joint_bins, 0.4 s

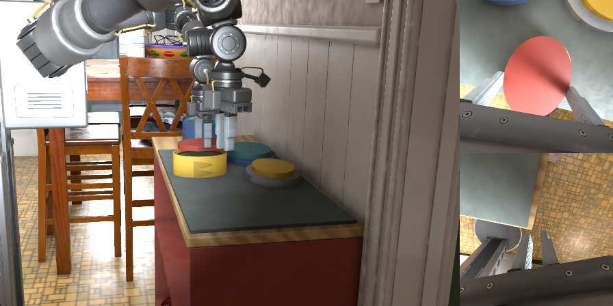R joints 126 48 -121 131 -73 15 -34, 410 -321 206, 0 0 -100, 40 -92 0, 15. L joints 106 22 -116 115 -66 5 3, 465 163 111, 1 0 -100, 4 -100 0, 105. Torso joints 677. Base. Camera 134 -1386 451, 25 94 -23, 97 -25 2

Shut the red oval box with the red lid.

128 128 128 128 128 128 128 36 126 124 128 130 128 126 122 217 128 128 128 128
